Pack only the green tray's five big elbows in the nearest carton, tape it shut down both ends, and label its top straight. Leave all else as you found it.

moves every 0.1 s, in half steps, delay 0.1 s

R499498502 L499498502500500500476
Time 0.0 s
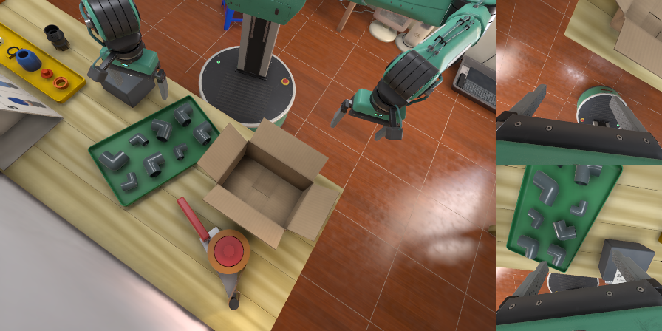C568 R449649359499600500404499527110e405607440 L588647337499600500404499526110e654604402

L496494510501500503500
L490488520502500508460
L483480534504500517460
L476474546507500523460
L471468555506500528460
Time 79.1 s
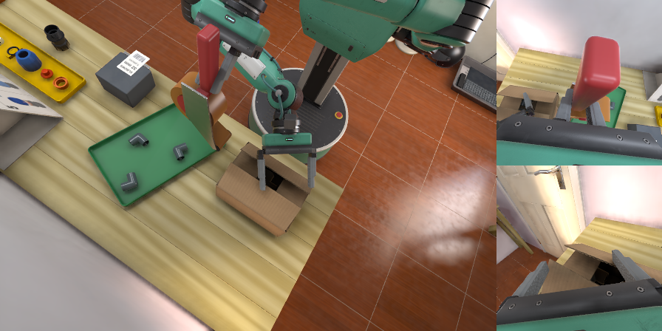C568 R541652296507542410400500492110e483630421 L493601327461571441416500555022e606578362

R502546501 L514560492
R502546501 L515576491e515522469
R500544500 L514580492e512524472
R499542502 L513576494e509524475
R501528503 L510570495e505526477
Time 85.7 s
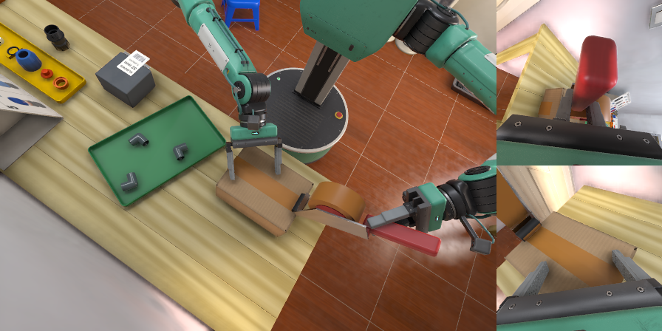C568 R523663307512562423401500485110e474629432 L579630270412540473453418532022e703625335

L518508486501500498500
L514502490501500503500
L511502493503500507500
L507512497503500507500
L500518500503500507500e503504502
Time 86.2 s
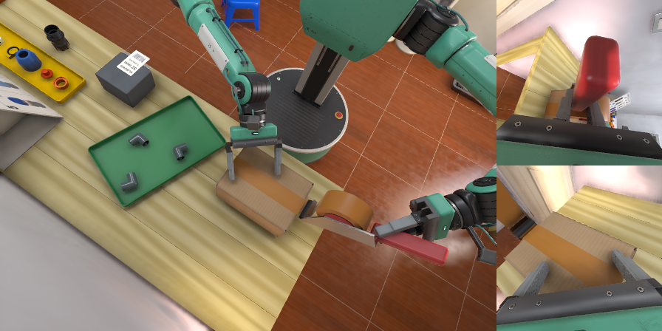C568 R523663307512562423401500485110e474629432 L584633267412540474453417531022e705628336

L492518505503500507500e502504501
L491516506504500505500e496512495
Le498512496
hold
L498498503
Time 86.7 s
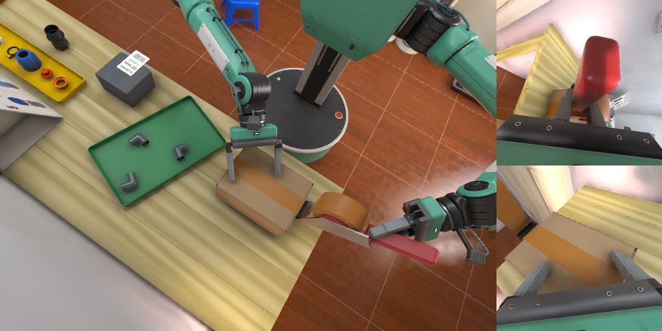C568 R524663307512562423401500485110e474628432 L583637267411538474455416529022e706629336

hold
L496498502502502504500
L492508505
L491518506
L491522506
L491524506
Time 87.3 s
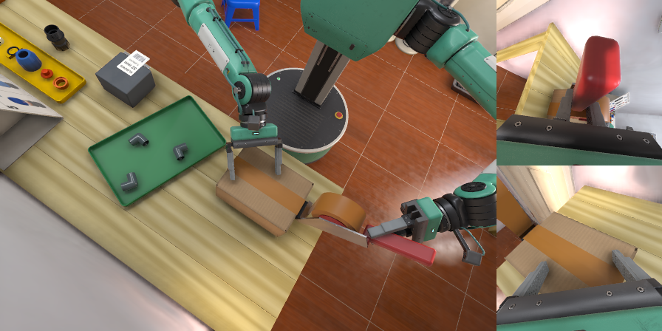C568 R524663307512562423401500485110e474628432 L583640267411539474455416530022e706630336

L493526507
L493526507
L494524506
L491522506
L486506510500502500500
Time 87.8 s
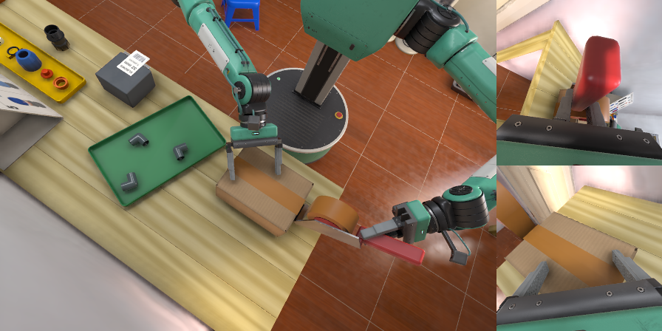C568 R524663307512562423401500485110e474628432 L583647268412539474455416530022e706633336

L479488515494502494500
L470472522491500488500
L463464526490500482500e471454489
L459464529487502480500
L460468527486502482500
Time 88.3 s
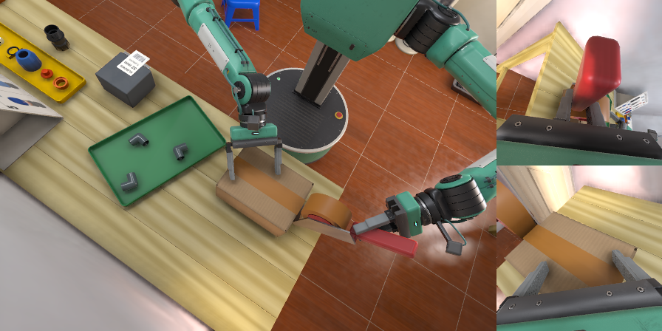C568 R523663307512562423401500485110e474628432 L578645271418548470444426537022e703626334

L467474522491502488500
L475482517495502492500
L483492513
hold
L499500502
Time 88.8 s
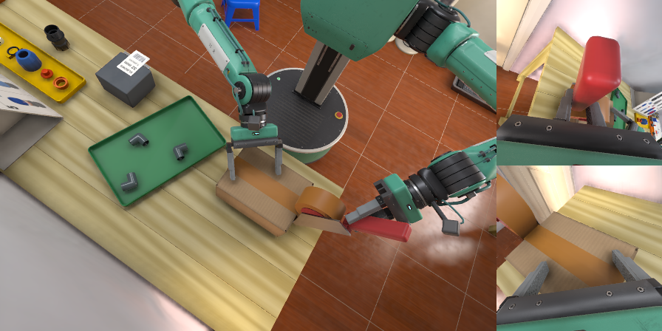C568 R524663307512562423401500485110e474628432 L573639274426557464433440544022e697619333

L509500494505500508500
L520498487505500508500
L529494480
L529494483502500504500
L523494486502500504500
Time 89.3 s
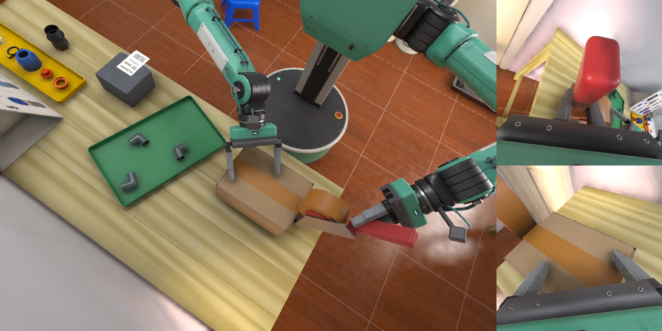C568 R523663307512562423401500485110e474628432 L576639272424555466436437543022e699621334

L511494493
hold
hold
hold
L499498502501500503500
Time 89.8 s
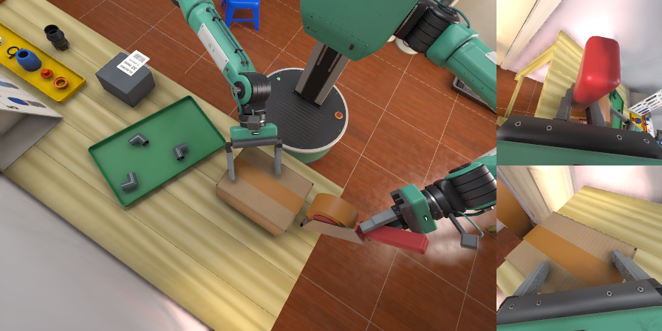C568 R523663307512562423401500485110e474628432 L580639270423554466436436542022e701622334

R498516503 L499486502e499488502
R498498503 L499466502e494484499
R492482514503504495490 L498454503499504497500
R483470532500512486500 L499458506498512487500
R473470551498518480484 L499464509497518482500
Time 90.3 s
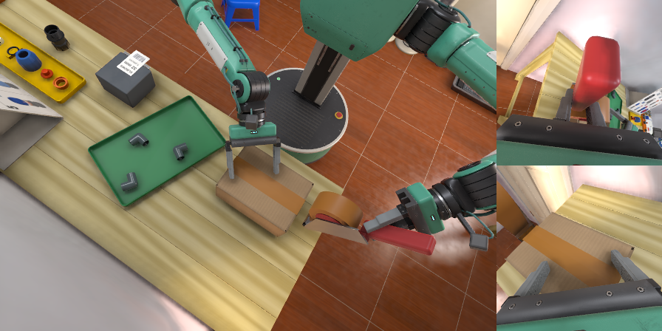C568 R522661309511563423401503487100e474627433 L580634269424556468436437544022e700620334

R466480559497522475500 L495474511497522479500
R463490560495524474491 L495486509496524476500
R461494558495524474500 L493490507497524475500
R462494561495524474491e469522561 L490490508497524475500
R462494561495524471500e471518566 L489494510497524475500
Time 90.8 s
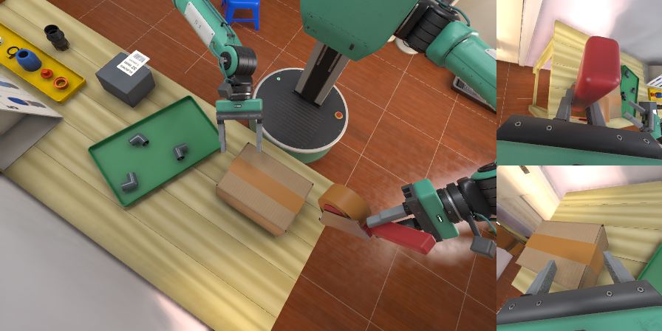C568 R513657323509558419404525508073e464631448 L578629271433572482434455560022e691614331

R462492561495524471492 L488498511494524475500e443476490
R460494560495524474500 L489502510496524476500
R462492561495524474491 L488500509497524475500
R462494561495522474500 L490508508498524473500
R460494560495522474491 L489508507495524474500
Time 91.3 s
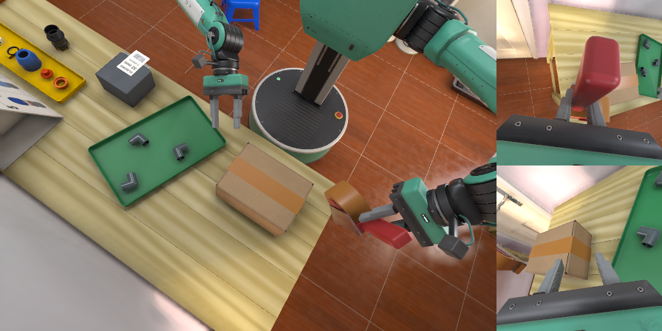C568 R502655339504552415417550526055e457636466 L575630272451587493442473577022e677608329

R460494560495524474500 L491506506495524474500
R461492558496524472492 L493506507497524475500
R461492558496524472500 L493506507497524475500
R462494561495524474496e497506566 L494508506495524474500
R462494561495524474500 L494508506495524474500
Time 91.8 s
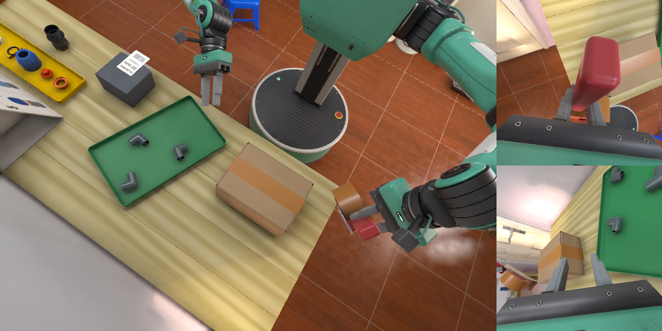C568 R491654355498548412441570540034e454641485 L573633273473596498457490590022e662604329

R460492560495524474500 L494506506497524475500
R460494560495524474500 L494506506498524473500
R462494561495524474500 L494508506496524472500
R463494560495524474500 L495508504496524472500e432490514
R463494560495524474500 L495506504495522474500
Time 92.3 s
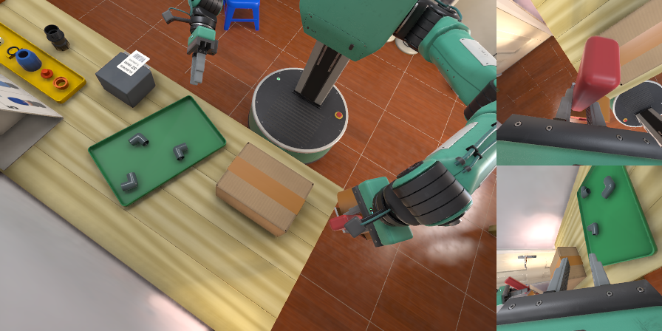C568 R480653371490546412470583546034e455642504 L571637274497600497478502597022e647602330

R462494561495524474500 L495504504495524474500
R463492560495524474500 L496504502496524472500
R462494557495522474500 L496506502496524472500
R468494548496520476500 L496506502496524472500
R479496538496516483500 L496506502496524472500
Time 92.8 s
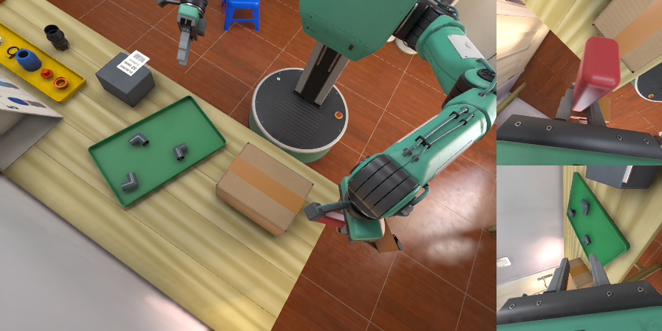C568 R470652387482545413502589546034e459640523 L569639274521597491502509600022e633600334

R488496523498510492500 L496506502496524472500
R495498511 L494506501496524472500
R501498503501500498500 L496506500496524472500
L496506500496524472500
L497504501496524472500
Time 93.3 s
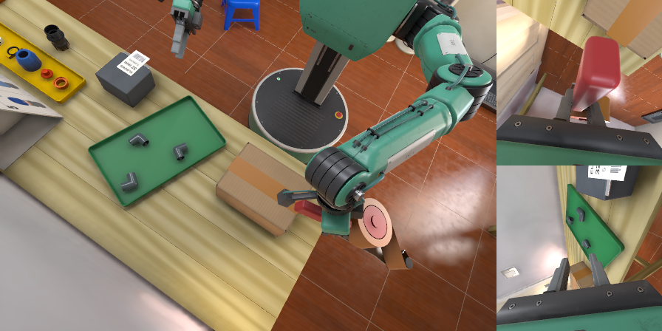C568 R467651391480546413511589544034e461639529 L567642274541589480527508596022e622602337

L496504502495524474500
L494504501495524474500
L496504500496524472500e463506515
L496502500497520475500
L497500501495514481500
